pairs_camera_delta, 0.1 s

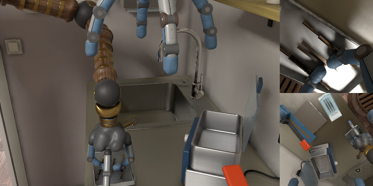R 24 -88 532, 0 91 41, -19 -40 89, 195, tips 0 -110 179, 109 0 179, 0 109 179, -109 0 179. L -95 257 987, 0 91 41, 100 1 -2, 8, tips 0 14 163, 143 0 160, 0 -14 162, -146 0 157. Camera 649, 0 -91 -41

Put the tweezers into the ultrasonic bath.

R: position x=+0 y=+0 z=+0 rotation rx=+0.0 ry=+0.0 rz=-0.1 | L: position x=-1 y=+1 z=+0 rotation rx=+0.0 ry=+0.0 rz=-0.1 grip=-6 thumb thumb_x=+0 thumb_y=-5 thumb_z=+0 index index_x=+4 index_y=+0 index_z=-4 middle middle_x=+0 middle_y=+4 middle_z=+0 ring ring_x=+1 ring_y=+0 ring_z=+0
